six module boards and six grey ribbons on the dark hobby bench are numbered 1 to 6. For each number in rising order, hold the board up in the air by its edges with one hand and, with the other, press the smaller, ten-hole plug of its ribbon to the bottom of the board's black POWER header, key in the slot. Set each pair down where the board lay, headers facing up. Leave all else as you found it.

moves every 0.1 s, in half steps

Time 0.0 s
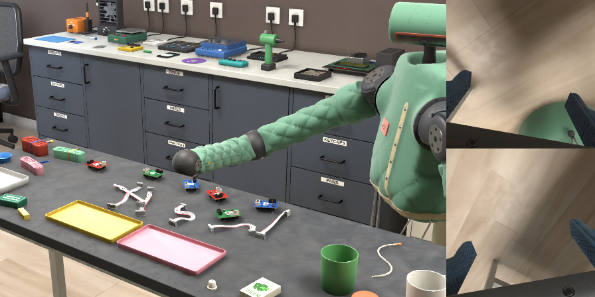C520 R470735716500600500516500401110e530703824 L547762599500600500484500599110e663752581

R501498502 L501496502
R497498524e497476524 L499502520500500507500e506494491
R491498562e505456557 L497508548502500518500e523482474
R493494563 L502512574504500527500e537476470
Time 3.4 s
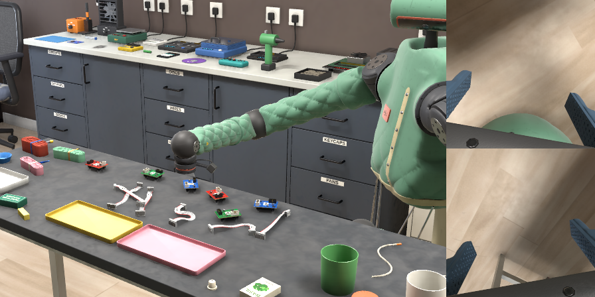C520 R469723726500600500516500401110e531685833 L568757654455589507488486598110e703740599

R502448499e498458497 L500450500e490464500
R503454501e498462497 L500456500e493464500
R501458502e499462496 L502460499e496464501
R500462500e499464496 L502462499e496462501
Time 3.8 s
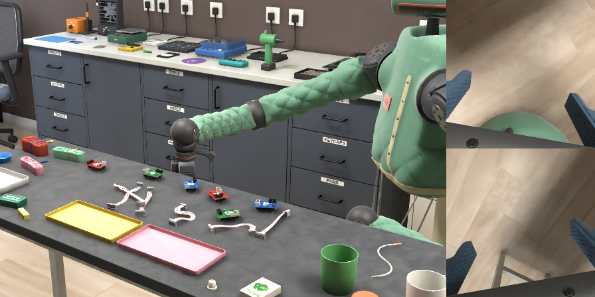C520 R469712726500600500516500401110e531676834 L568746653455589507488486598110e703732599

R502458499e499462496 L502460499e496462501
R502454499e498460497 L503456501e494462502
R502456499e498460497 L501458502e494462502
R503458501e499462496 L500458500e493462500
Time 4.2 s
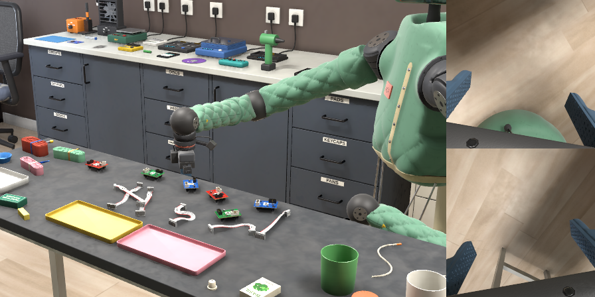C520 R469703726500600500516500401110e531667833 L568737654455589507488486598110e703723599

R503458501e499462496 L502458499e494462499
R502456499e498462497 L502456499e493462500
R502454499e498460497 L502456499e494462502
R502458499e499462496 L502460499e494462502
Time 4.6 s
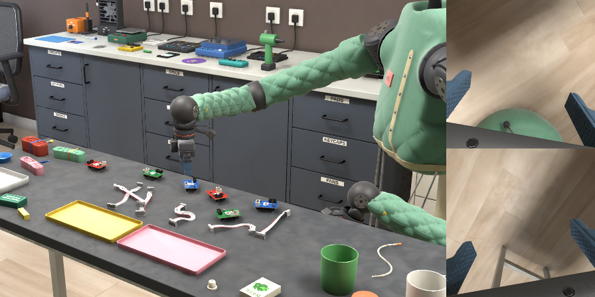C520 R469694726500600500516500401110e531658834 L568728653456589507488486598110e703714599

R500460500e499464496 L503462501e496462501
R500458500e499462496 L501458502e493464500
R503456501e498460497 L500456500e493462500
R503456501e498460497 L502456499e493462500
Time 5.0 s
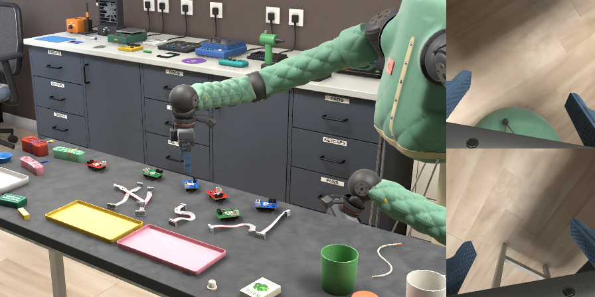C520 R469685726500600500516500401110e531649834 L568719654455589507488486598110e703705599

R502458499e499464496 L502460499e494464502
R502456499e499462496 L502460499e494464502
R502456499e498460497 L503458501e493462500
R503458501e499462496 L503458501e493462500
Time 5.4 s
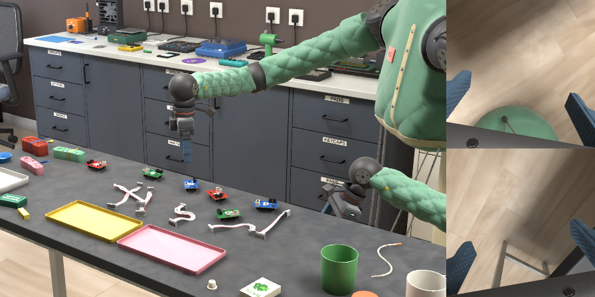C520 R468676726500600500516500401110e531640834 L568710654456589507488486598110e703696599

R503456501e499462496 L500458500e491464501
R502456499e498460497 L500456500e491464501
R502458499e497462495 L502458499e493462500
R502458499e499462496 L502460499e493462500
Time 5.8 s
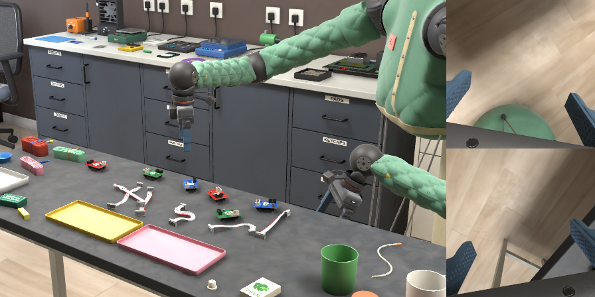C520 R469667726500600500516500401110e531631834 L568701653456589507488486598110e703687599

R502458499e499462496 L503460501e493464500
R503458501e499462496 L503458501e493464500
R503462501e499464496 L502462499e494462502
R502468499e501466494 L502470499e497462502
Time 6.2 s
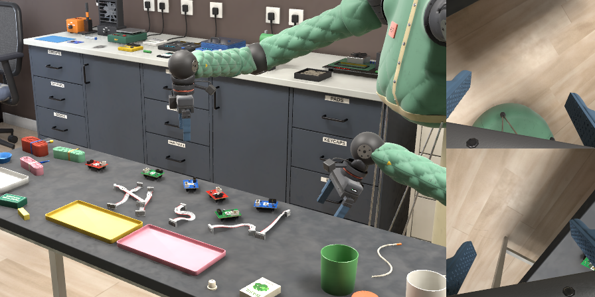C520 R469660726500600500516500401110e531622834 L568694653456589507488486598110e703678599

R502478499e499476496 L503480501e496474501
R502486499e499488496 L503486501e493488500
hold
L500496500
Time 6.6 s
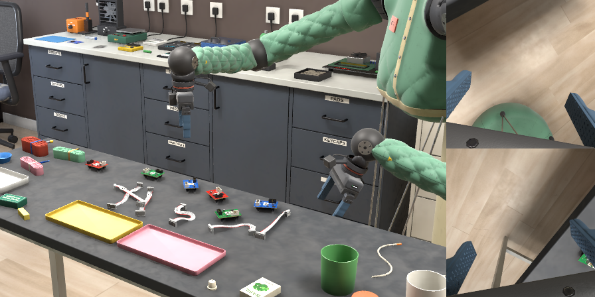C520 R469657726500600500516500401110e531619833 L568691654456589507488486598110e704673599

hold
hold
R489488495483520500500 L485478506499500498460
R475480488466542499500 L463458513497500495500
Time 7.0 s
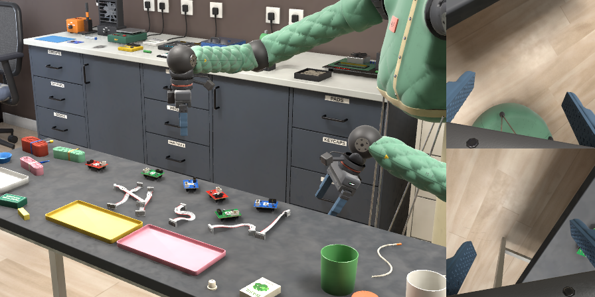C520 R467656725500600491505491400110e532620834 L565688654456590507488486598092e701675600

R461476486454556497500 L449446521494500492500
R453472481446564496500 L439438525494498492500
R450468481442568494500e544554508 L435432525494498492500
R451464482442566489500e546560500 L437432521496500491500
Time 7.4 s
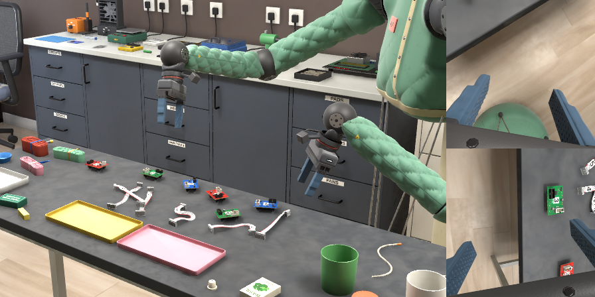C520 R456650721491589455458455421110e540628837 L552675660462593503486491599070e674686608

R453464481439560479500 L441436506496500491500
R456464482439552471500 L447440486495498493500
R461468483445544472500 L455450470497498495500
R467470487453536477500 L467460462497500495500e417482453
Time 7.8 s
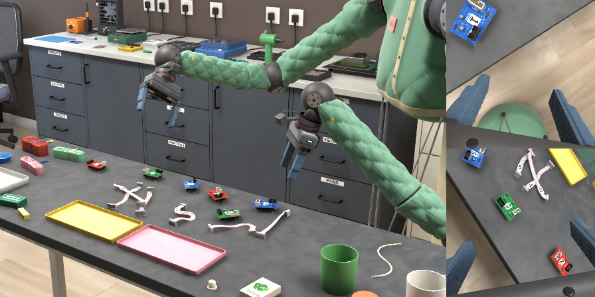C520 R446644718485565426426443465110e548640835 L540664657467594500485495599070e649688611

R472472488456532479500 L472464459e415456391
R467468487451532471500 L464458447499500496500e405430354
R458464485440530459500 L455450439498500494500e401414357
R507508500513494508500 L498502497502500499500
